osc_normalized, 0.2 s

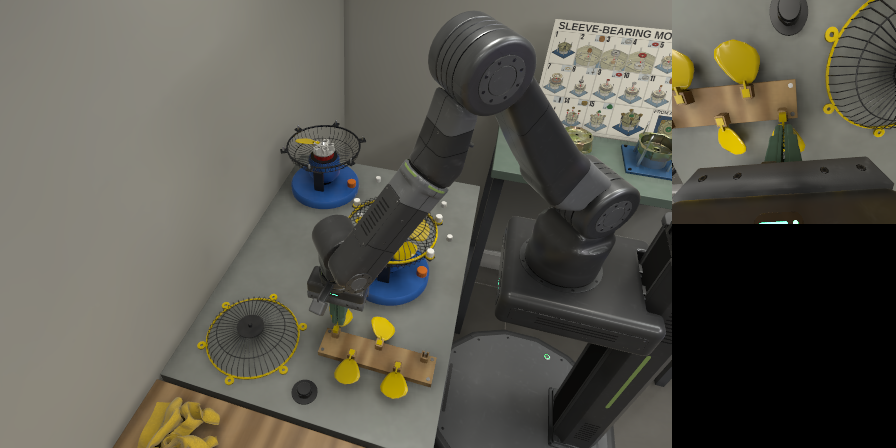R 474 241 48, 0 0 -100, 100 0 0, 2. Base. Camera 286 779 862, 24 -68 -69, -95 -31 -2

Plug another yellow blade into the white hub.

[0.001, 0.001, 0.057, 0.000, 0.000, 0.000, 1.00, 0.000, 0.000, 0.000]
